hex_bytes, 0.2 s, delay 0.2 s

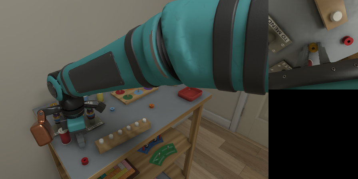R -196 443 430, 0 100 0, 36 0 -93, 23. Camera 456, -1 50 87, 100 3 0

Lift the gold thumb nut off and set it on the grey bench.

801804801800800800A8C
